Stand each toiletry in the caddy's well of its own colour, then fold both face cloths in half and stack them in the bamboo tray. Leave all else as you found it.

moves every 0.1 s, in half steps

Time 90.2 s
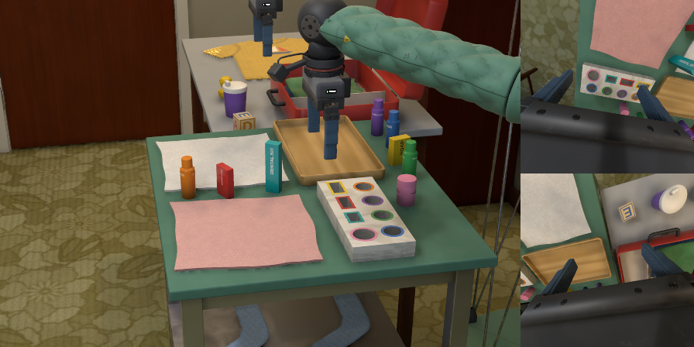C526 R502654738500600500483500599110e574609841 L526653595500600500483500599110e634611528

R502498501 L502496501
Re488490497
Re479470502 L502498501
Re475458507
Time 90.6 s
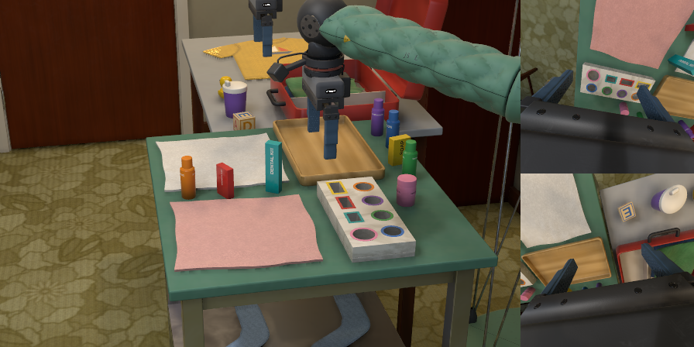C526 R502654738500600500483500599110e573605842 L526653595500600500483500599110e633611528

Re473456507
Re474456505
Re474456503
Re475456501
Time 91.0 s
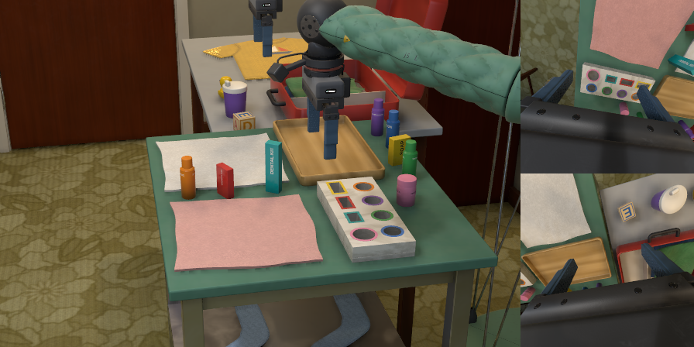C526 R502654738500600500483500599110e569595845 L526653595500600500483500599110e633611528

Re475456501
Re475458499
Re476460497
Re476460495
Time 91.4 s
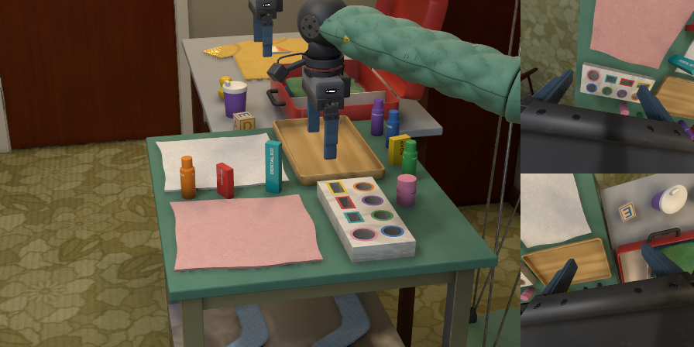C526 R502654738500600500483500599110e565585847 L526653595500600500483500599110e633611528

Re476460495
Re475460493
Re479470492
hold
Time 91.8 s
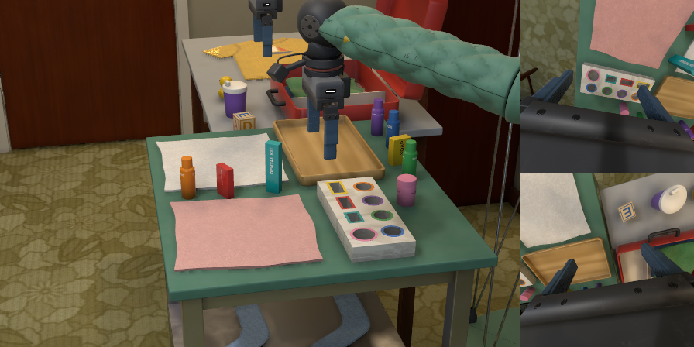C526 R502654738500600500483500599110e561576847 L526653595500600500483500599110e633611528

hold
hold
R495502480 L490496483500500500495
R485508458500500500486 L477498464500500500462
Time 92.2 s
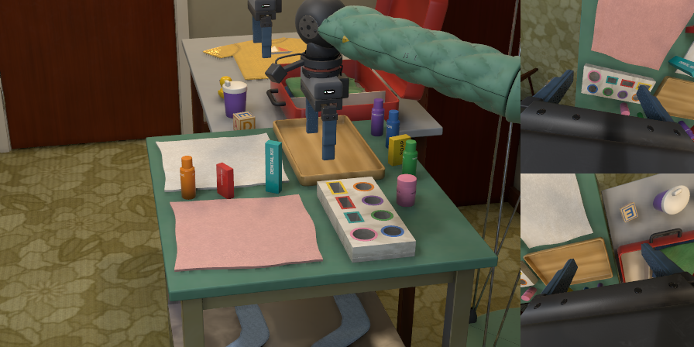C526 R501655735500600500483500598110e560576846 L525653592500600500483500599098e633611528

R473516434 L462498444
R466520415500500500465 L452498428500500500463
R463522404e439530406 L444496418
R461522402499500502480e441526400 L443498415
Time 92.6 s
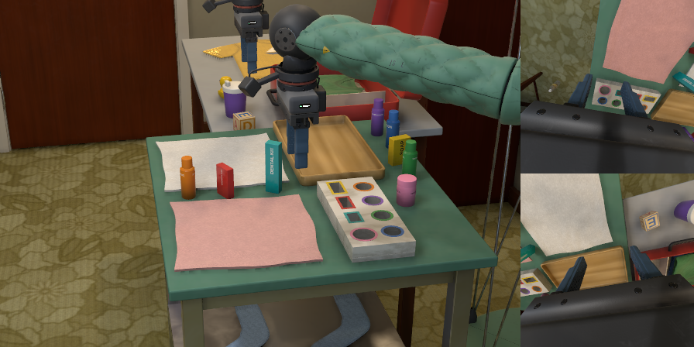C526 R493660717501600500483500599065e550582831 L513654577501600500483500599050e630608527

R461520402 L443496415
R463522402499500502494 L445494416
R462524406 L449494423
R460524406 L451494430
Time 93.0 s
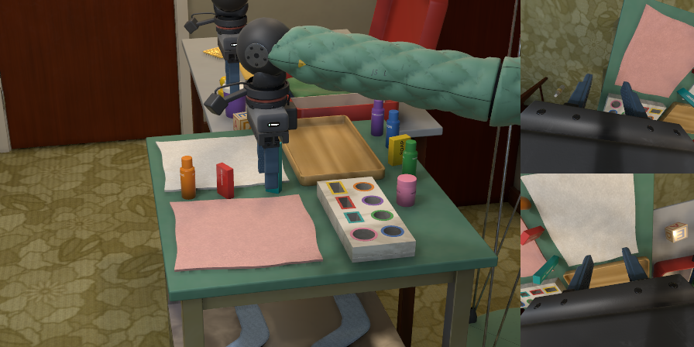C526 R484666695500600500483500599050e540588811 L501654559501600501483500599050e625605528

R459524403e460520383 L459496445
R459522403 L472496461
R460520406 L488496482
R462522406
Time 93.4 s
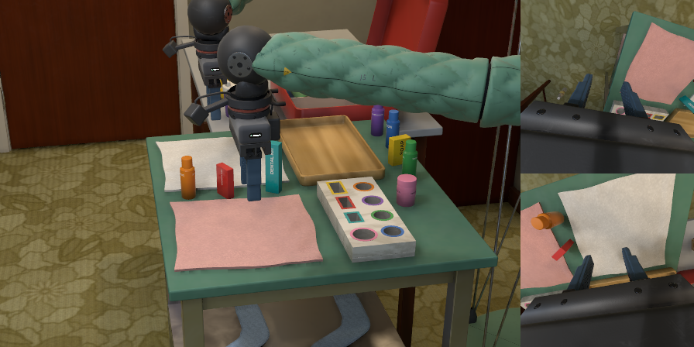C526 R474671673501600500483500599050e533591787 L496654551501600500483500599050e621603529

R462522406
R461522404e484512365
R462520412e489506368
R463518417e498508368
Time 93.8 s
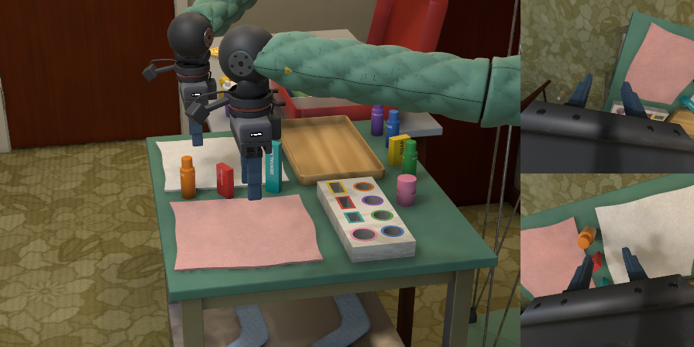C526 R466677653501600500483500599050e530594763 L496654551500600500483500599050e621603529

R471514434e502508388
R481508455
R491500481
hold
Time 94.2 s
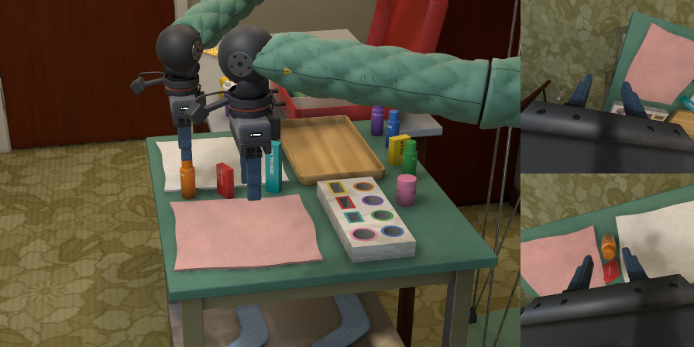C526 R462679644500600500483500599050e530594749 L496654551500600500483500599050e621603529

hold
R501498504
hold
hold
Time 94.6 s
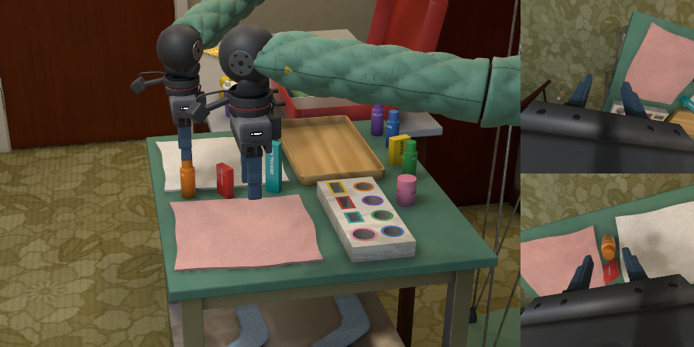C526 R462679644500600500483500599050e530594749 L496654551500600500483500599050e621603529

R501496502 L501496502
R503494503 L503494503
hold
hold
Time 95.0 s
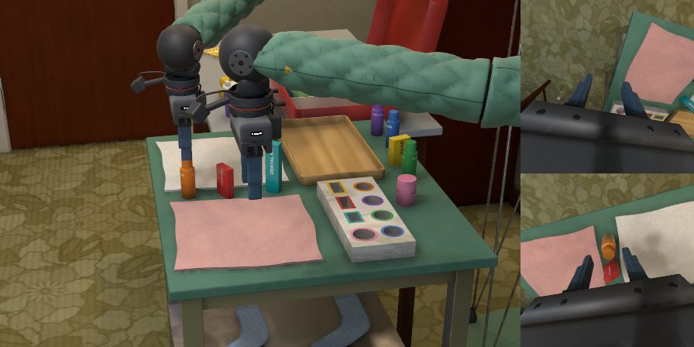C526 R462679644500600500483500599050e530594749 L496653551500600500483500599050e622603528

hold
R501496502 L501496502
R501508502
R503528505
R505548505
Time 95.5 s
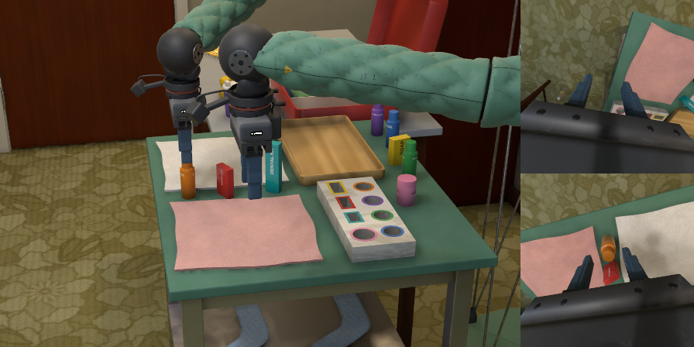C526 R462682644500600500483500599050e531596748 L496653551500600500483500599050e621603528

R503558505
R503556503
R501544502
R501526502e510510457
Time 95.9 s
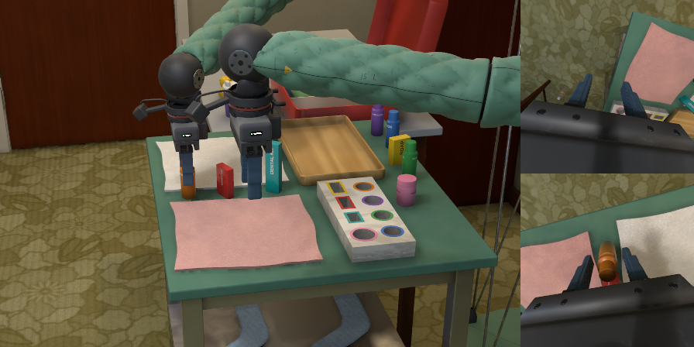C526 R462694645500600500483500599050e534601744 L496653551500600500483500599050e621603528

hold
hold
hold
R503498503500500500474
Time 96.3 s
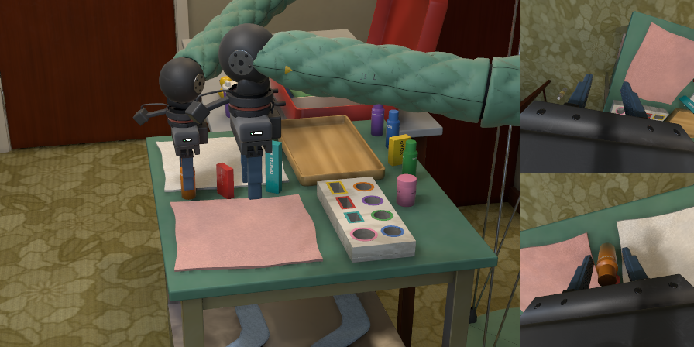C526 R462696645500600500483500599050e534601744 L496653551500600500483500599050e622603529

hold
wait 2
R501496502
hold
R501496502500500500494
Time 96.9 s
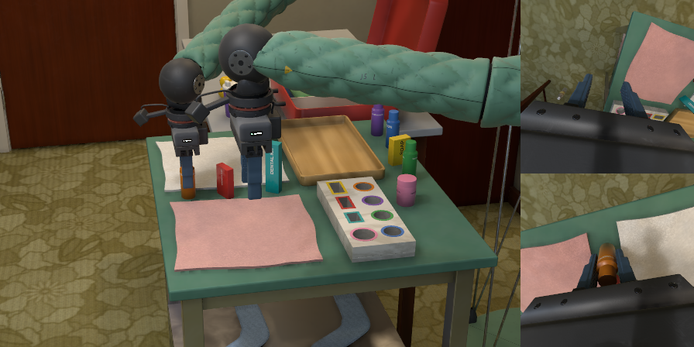C526 R462696645500600500483500599029e534601744 L496653551500600500483500599050e621603529

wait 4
R503494503
hold
hold
hold
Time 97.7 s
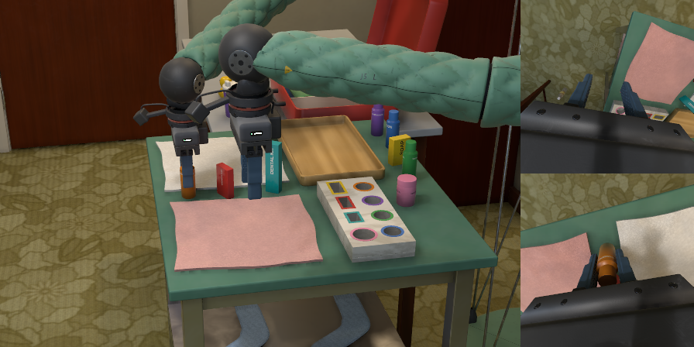C526 R462696645500600500483500599029e534601744 L496653551500600500483500599050e621603529

R503474503
R503452503
R501428502
R506412502e484466498
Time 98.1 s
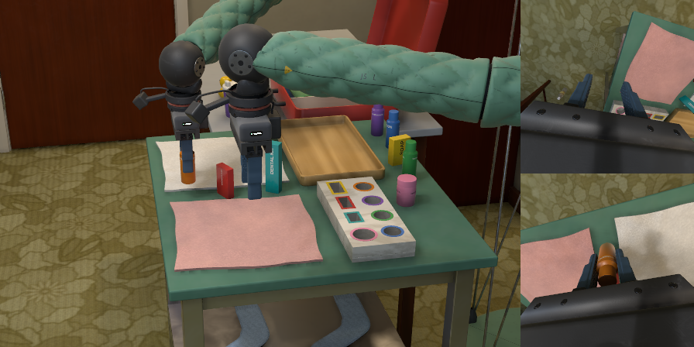C526 R463685645500600500483500599029e532598748 L496653551500600500483500599050e622603528

R515400500e482460505
R531404500e486468513
R557416497e491480518
R578440495e497492518
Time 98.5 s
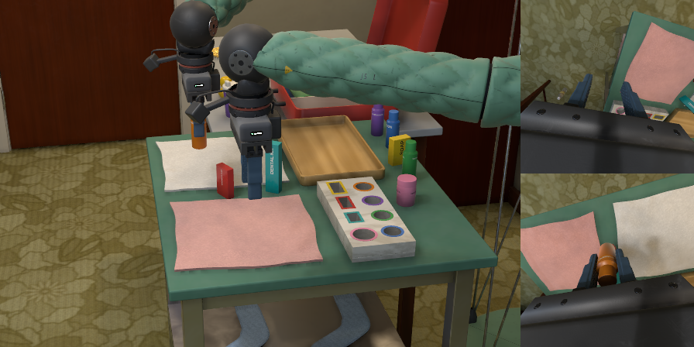C526 R471667644499600500483500599029e528590756 L496653551500600500483500599050e622603528

R596462492e503504518
R604482494e505512512
R605494494e508518508
R606494493e509520505
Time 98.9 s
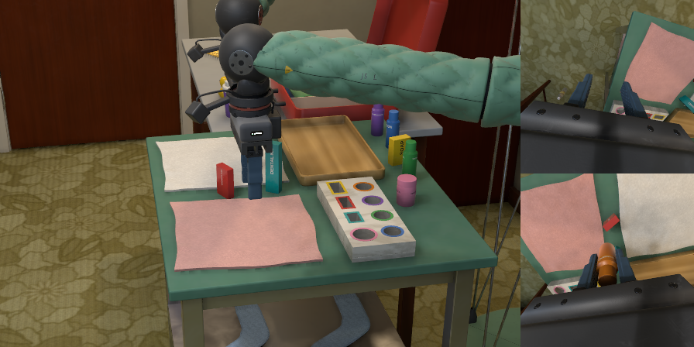C526 R493663643499600500483500599029e529591763 L496653551500600500483500599050e622603529

R606494493e508520500
R608494493e509522498
R608494493e509522496
R606494493e508520492
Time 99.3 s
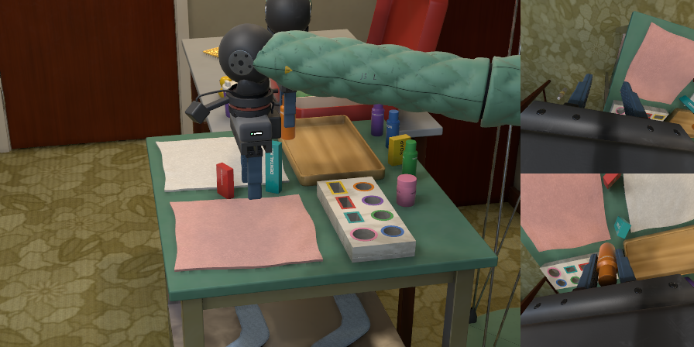C526 R515662641499600500483500599029e531595766 L496653551500600500483500599050e621603529

R606494493e507518490
R608494493
R604500494
R602510493
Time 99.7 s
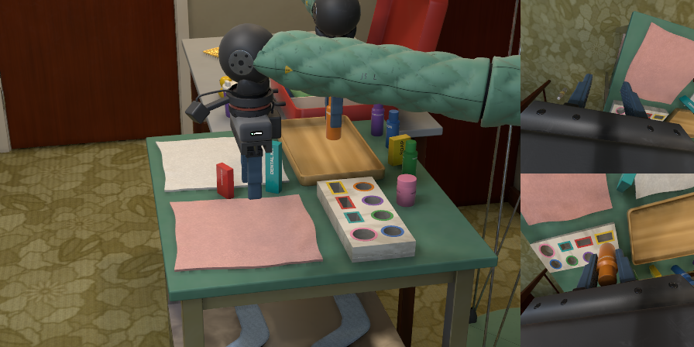C526 R538662639500600500483500599029e533599765 L496653551500600500483500599050e621603529

R591536495
R569560497e520542481
R546576498e521540485
R520576502e520536489
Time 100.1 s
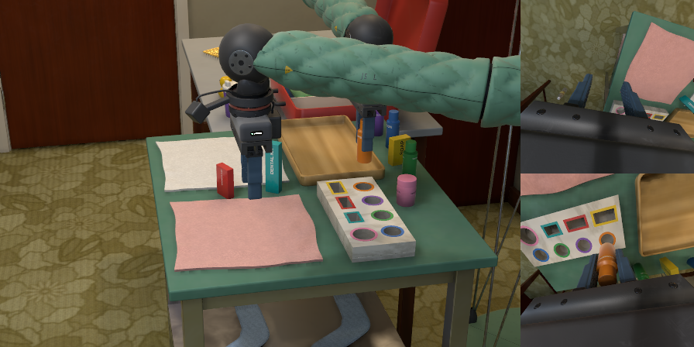C526 R551676638500600500483500599029e537608763 L496653551500600500483500599050e621603529

R508562502e517528492
R503544503
R499520502
hold
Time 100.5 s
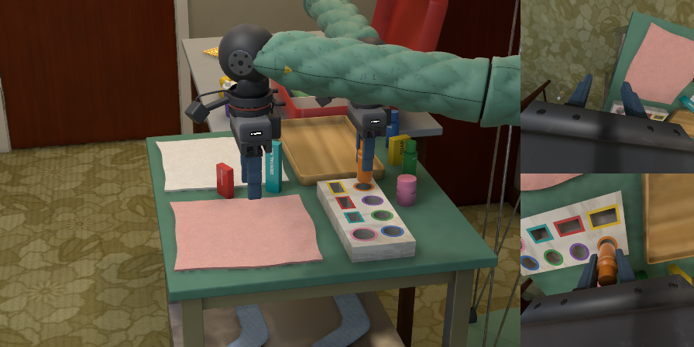C526 R551684638500600500483500599029e540612762 L496653551500600500483500599050e621603529

hold
R503496503
R503498503
R501506502
R499516502
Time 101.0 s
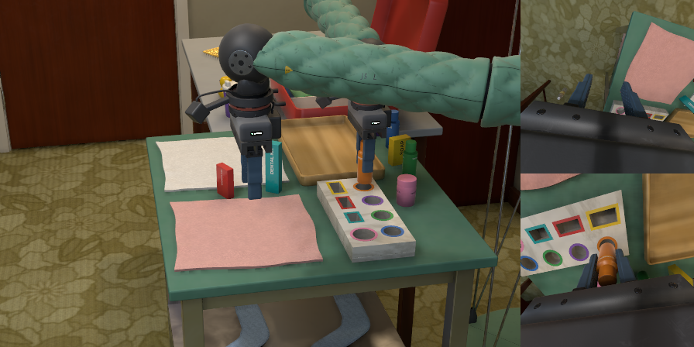C526 R551686638500600500483500599029e540613762 L496653551500600500483500599050e621603529

R501520502
R501518502
R501518502
R501520502
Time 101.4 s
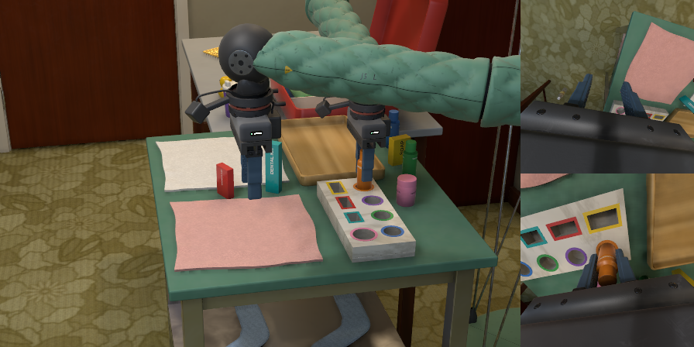C526 R551691638500600500483500599029e541615762 L496653551500600500483500599050e621603529

R501516502
R501510502
R501504502
hold
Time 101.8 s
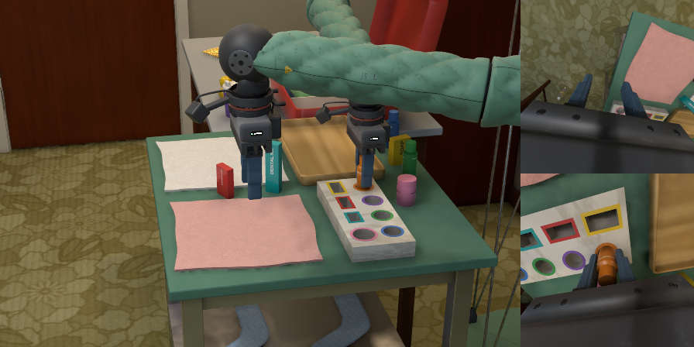C526 R551693638500600500483500599029e542616762 L496653551500600500483500599050e621603529

hold
R501498502500500500514
R502498501500500500511
hold
hold
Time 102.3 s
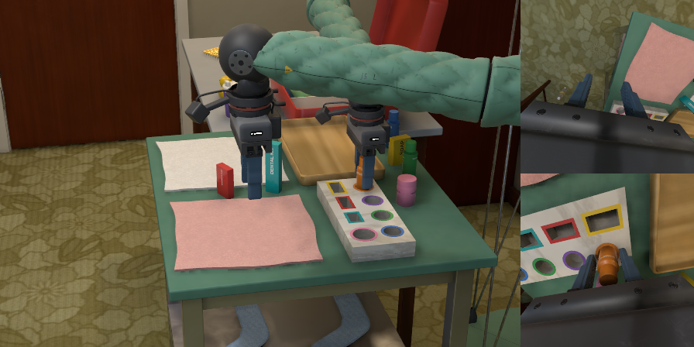C526 R551693638500600500483500599040e542616762 L496653551500600500483500599050e621603529

R501494502
R501474502e491488495
R503452503e485478496
R506426502e482472497
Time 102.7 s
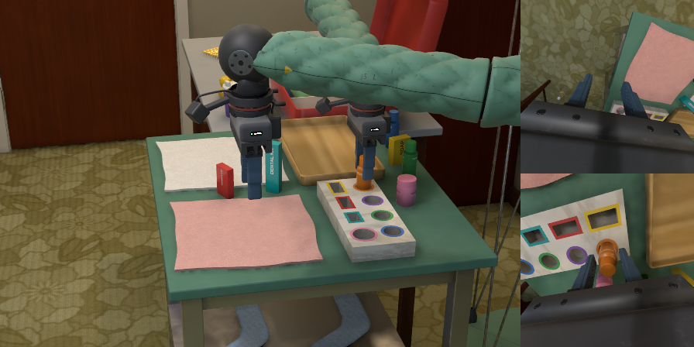C526 R551687638500600500483500599040e541614762 L496653551500600500483500599050e621603529

R515414500500500500506e483470495
R545438496e492488485
R575474492500500500517e505510474
R584514490
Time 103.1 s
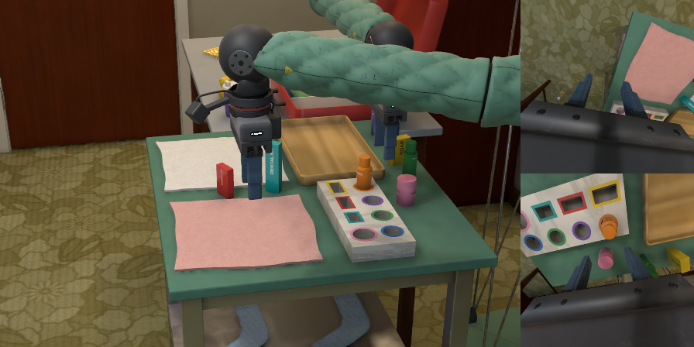C526 R562677636500600500483500599057e539611761 L496653551500600500483500599050e621603529

R573542492
R554550494
R532540499
R515522500
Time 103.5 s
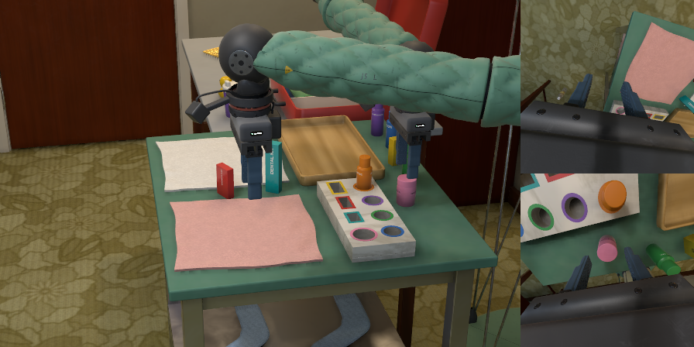C526 R572686635500600500483500599057e544619758 L496653551500600500483500599050e621603529

R506506502500500500504
hold
hold
R502496501500500500497
